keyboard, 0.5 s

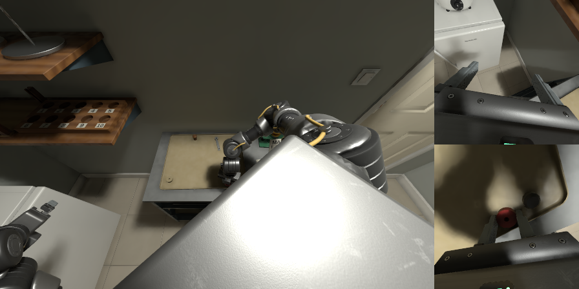R 62 791 314, 0 100 0, 94 0 -33, 38. L -546 474 67, -61 69 38, 54 0 84, 110. Base. Head -41 54. Camera 811, 0 81 59, 100 0 0

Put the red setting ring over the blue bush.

R> d36 r46 w52 e10 x10
